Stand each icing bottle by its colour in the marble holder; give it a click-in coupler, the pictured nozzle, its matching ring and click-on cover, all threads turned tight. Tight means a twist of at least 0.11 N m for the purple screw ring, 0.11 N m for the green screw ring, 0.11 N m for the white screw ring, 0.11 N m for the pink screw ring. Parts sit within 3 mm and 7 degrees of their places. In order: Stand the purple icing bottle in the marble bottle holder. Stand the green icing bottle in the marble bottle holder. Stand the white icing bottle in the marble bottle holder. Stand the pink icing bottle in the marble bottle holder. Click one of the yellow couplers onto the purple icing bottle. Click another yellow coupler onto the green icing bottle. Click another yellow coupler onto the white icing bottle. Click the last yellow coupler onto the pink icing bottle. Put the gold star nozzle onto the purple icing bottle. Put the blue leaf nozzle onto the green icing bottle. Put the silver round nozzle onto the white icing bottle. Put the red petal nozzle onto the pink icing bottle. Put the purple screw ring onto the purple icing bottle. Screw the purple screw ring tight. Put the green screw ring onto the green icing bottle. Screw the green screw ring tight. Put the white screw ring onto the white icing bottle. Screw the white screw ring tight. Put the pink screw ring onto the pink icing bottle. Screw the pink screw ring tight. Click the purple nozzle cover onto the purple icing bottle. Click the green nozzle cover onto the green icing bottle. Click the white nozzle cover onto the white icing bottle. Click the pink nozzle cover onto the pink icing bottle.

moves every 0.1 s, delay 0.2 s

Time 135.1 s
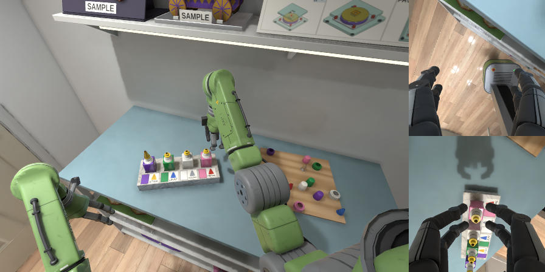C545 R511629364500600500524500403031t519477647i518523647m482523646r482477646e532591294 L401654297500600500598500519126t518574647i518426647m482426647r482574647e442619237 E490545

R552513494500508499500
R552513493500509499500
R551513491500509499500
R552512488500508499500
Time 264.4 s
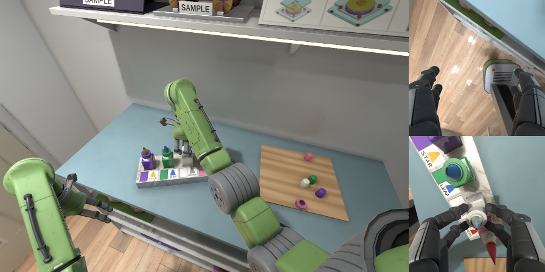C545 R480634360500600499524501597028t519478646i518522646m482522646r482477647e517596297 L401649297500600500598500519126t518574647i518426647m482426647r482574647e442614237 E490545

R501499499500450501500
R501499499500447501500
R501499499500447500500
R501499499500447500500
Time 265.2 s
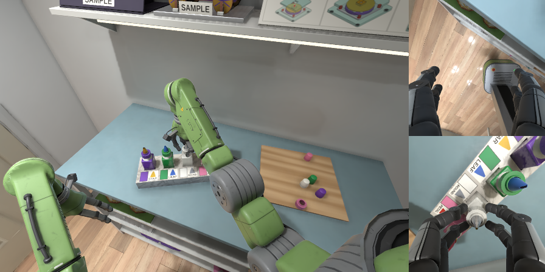C545 R480634360500600500415500553029t519477647i518523646m482523647r482478646e518590295 L401649297500600500598500519126t518574647i518426647m482426647r482574647e442614237 E490545

R501499499500446500500
R501499499500446500500e500498500
R501499499500447500500e500502501
R501500499500447500500
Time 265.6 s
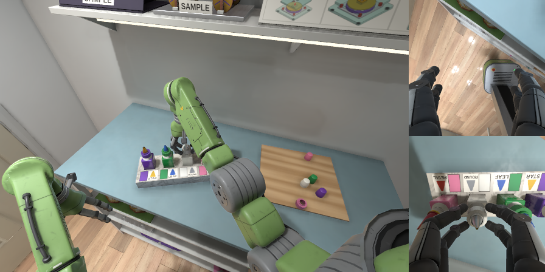C545 R480633360501600500403501476029t519477647i518523646m482523647r482478646e518588295 L401648297500600500598500519126t518574647i518426647m482426647r482574647e442613237 E490545

R501499499500446500500e500500501 Le499499501
R501499499500446500500e500502501
R501499499500447500500e500503501
R501499499500447500500
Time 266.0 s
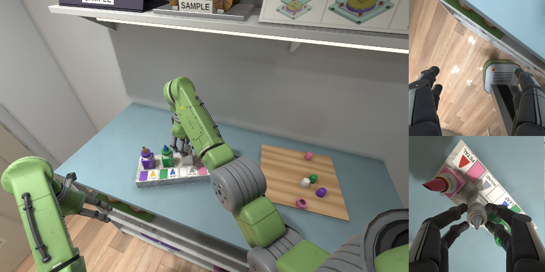C545 R480632360500600500449500414029t519477647i518523646m482523647r482478646e518588295 L401648297500600500598500519126t518574647i518426647m482426647r482574647e442613237 E490545

R501500499500446500500e500500501
R501499499500446500500e500503501
R501499499500447500500e500502501
R501499499500447501500e500499501
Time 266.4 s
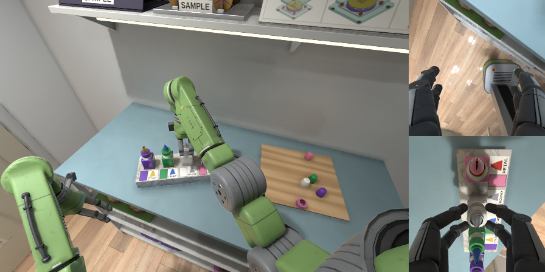C545 R480632360500600500526500403029t519477647i518523646m482523647r482478646e518588295 L401648297500600500598500519126t518574647i518426647m482426647r482574647e442613237 E490545

R501499499500446501500e500499501
R501500499500447500500e500501501
R501500498500462500500
hold
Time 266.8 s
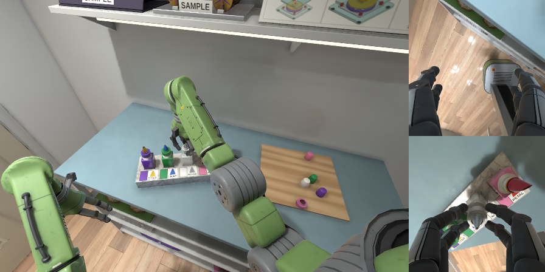C545 R480632360500600500587500451029t519477647i518523646m482523647r482478646e518588295 L401648297500600500598500519126t518574647i518426647m482426647r482574647e442613237 E490545

R501499499500497500500
hold
Rt500501500m500499500r500501500
Rt500505500i500494500m500495500r500504500
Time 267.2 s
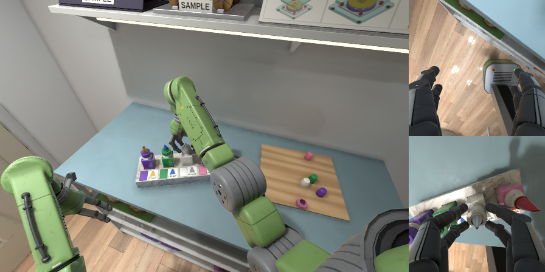C545 R480632360500600500599500483029t519477647i518523646m482523647r482478646e518588295 L401648297500600500598500519126t518574647i518426647m482426647r482574647e442613237 E490545

Ri500490500
Rt500505500i500494500m500495500r500504500
Rt500505500i500496500m500495500r500505500
Rt500505500i500502500m500495500
Rt500501500r500505500
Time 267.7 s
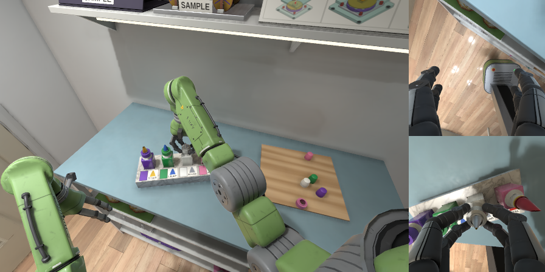C545 R480632360500600500599500483018t519482647i518516646m482518647r482481646e518587295 L401648297500600500598500519126t518574647i518426647m482426647r482574647e442613237 E490545

Rt500503499i500494498m500495498r500504499
Rt500506497i500487495m500489495r500509496
Rt500508497i500487496m500487495r500510496
Ri500490497r500510496
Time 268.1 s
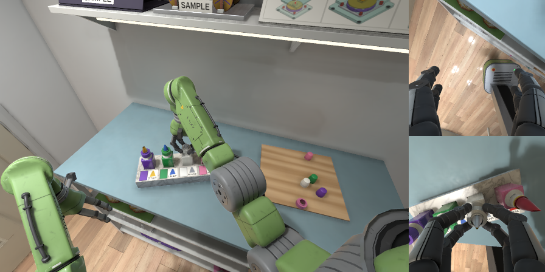C545 R480632360500600500598500483017t519485647i518517646m482516647r482484647e518587295 L401648297500600500598500519126t518574647i518426647m482426647r482574647e442613237 E490545

R501499499501516500500m500490496r500510496
R501499499501538500500
R501500499500551500500t499507497m500490496r500511496
R501500499500555500500t499508496i500488495m500488495r500512495
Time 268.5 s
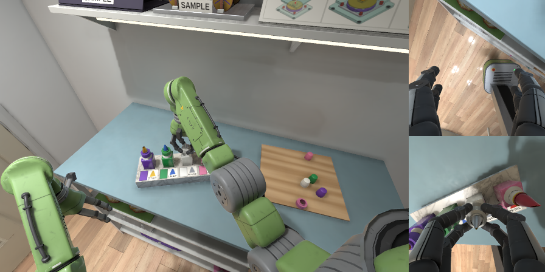C545 R480632360500600500594500466013t519486646i518515646m482514646r482485646e518588295 L401648297500600500598500519126t518574647i518426647m482426647r482574647e442613237 E490545

R501500499500556500500t499510496i500486495m500486494r500514494e499502502
R501500499500556500500m500485494r500515494e500498500
R501499499500555500500t500510496i500486495r500514494
R501499499500555500500e500502501
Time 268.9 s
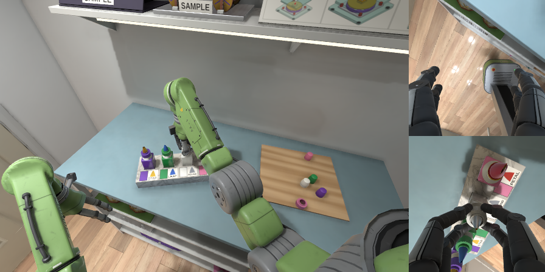C545 R480633360500600500540500408012t519486646i518514646m482514646r482485646e517593296 L401648297500600500598500519126t518574647i518426647m482426647r482574647e442614237 E490545

R501499499500555500500e500499500
R501499499500556500500e500498500
R501499499501556500500e500500501
R501499499501555500500e500501501
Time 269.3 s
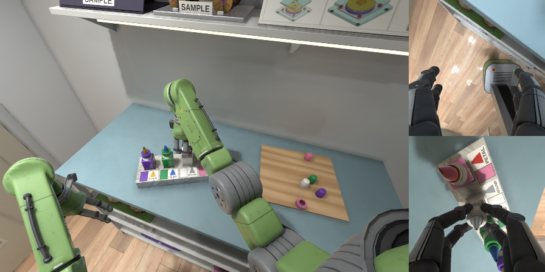C545 R480634360500600500470500404012t519486646i518514646m482514646r482485646e517593296 L401649297500600500598500519126t518574647i518426647m482426647r482574647e442614237 E490545

R501499499500555500500e500500502
R501499500500556501500e500499502
R501499499500556500500e500499501
R502499499500555500500e500500501
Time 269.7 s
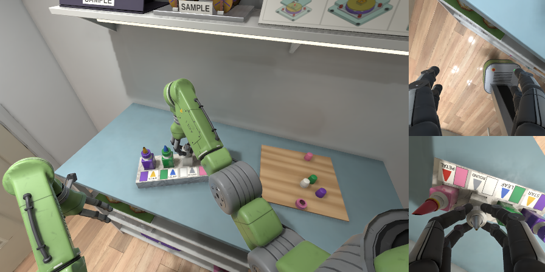C545 R480634360501600500406501467012t519486646i518514646m482514646r482485646e517593296 L401649297500600500598500519126t518574647i518426647m482426647r482574647e442614237 E490545

R501499499500555500500e500500501
R501499499500556500500e500500501
R501499499500556500500e500500501
R501499499501556500500e500500500
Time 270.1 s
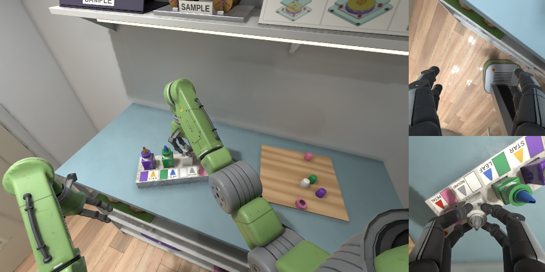C545 R480634360500600499411501546012t519486646i518514646m482514646r482485646e517593296 L401649297500600500598500519126t518574647i518426647m482426647r482574647e442614237 E490545

R501499499501555500500e500500500
R501499499500555500500
R501499499500555500500e499506503
R501500499500555500500
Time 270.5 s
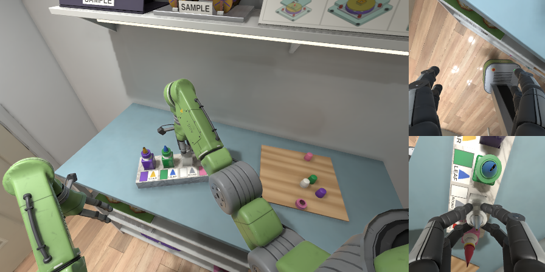C545 R480634360500600500474500596012t519486646i518514646m482514646r482485646e517593296 L401649297500600500598500519126t518574647i518426647m482426647r482574647e442614237 E490545

R501500499500539500500
R502499499500517500500
R501499499500504500500t499509496i500487495m500486494r500513495
R501499499t499506497i500491496m500490496r500509496
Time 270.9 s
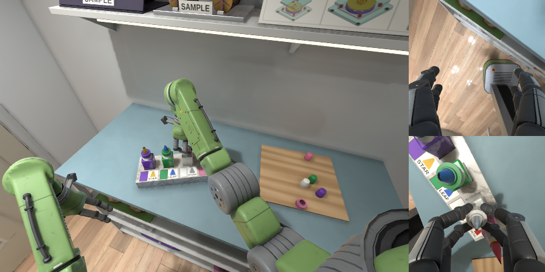C545 R480634360500600500538500593012t519486646i518514646m482514646r482485646e517596297 L401649297500600500598500519126t518574647i518426647m482426647r482574647e442614237 E490545

Ri500491497r500509497
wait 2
R502499498
hold
R502499499
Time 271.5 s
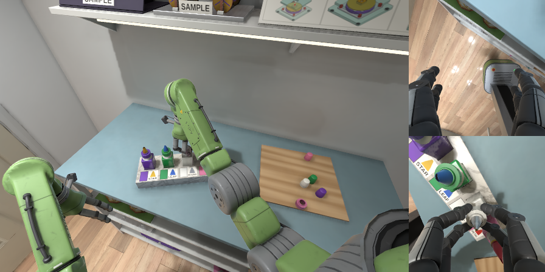C545 R480634360500600500539500592013t519485646i518514646m482514646r482485646e517596297 L401649297500600500598500519126t518574647i518426647m482426647r482574647e442614237 E490545

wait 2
Rt500505499i500494498m500494498r500507498
Rt500501500i500499500m500499500r500502500
Rt500499500i500501500m500501500r500499500
Rt500499500i500501500m500501500r500499500
Rt500498500i500502500m500502500r500498500
Rt500497500i500503500m500502500r500497500
Rt500494500i500506500m500506500r500495500
Rt499494500i500506500m500506500r500495500
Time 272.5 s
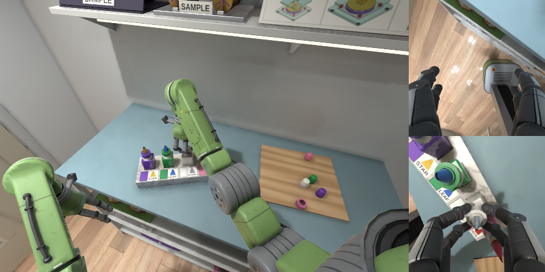C545 R481634360500600500539500592017t519483646i518516646m482516647r482482647e517596297 L401649297500600500598500519126t518574647i518426647m482426647r482574647e442614237 E490545

Ri500504500r500497500
Rt500499500
R501499499500493500500
R501499499500473500500
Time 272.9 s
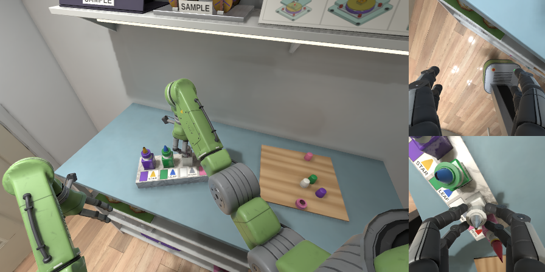C545 R481634360500600500539500592029t518477646i518522646m482522647r482478647e517596297 L401649297500600500598500519126t518574647i518426647m482426647r482574647e442614237 E490545

R501499499500454500500
R501500498500446501500
R501499499500445501500
R501499499500445500500
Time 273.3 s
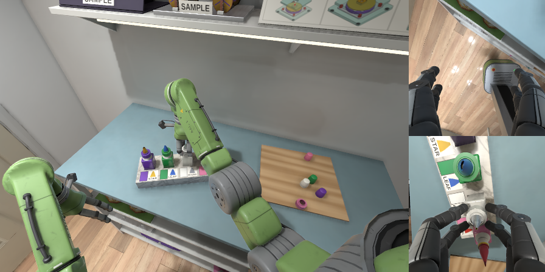C545 R481634360500600500493500600029t519477646i518522646m482522647r482478647e517594296 L401649297500600500598500519126t518574647i518426647m482426647r482574647e442614237 E490545

R501498499500445500500
R501499499500445500500
R501499499500445500500e500496500
R501499499500445500500
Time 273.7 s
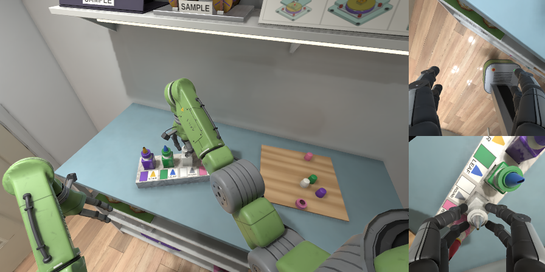C545 R481634360500600499422501562029t519477646i518522646m482522647r482478647e518590295 L401649297500600500598500519126t518574647i518426647m482426647r482574647e442614237 E490545

R501499499500445500500e500500501
R501499499500445500500e500502501
R501500499500445500500e500501501
R501499499500445500500e500499500
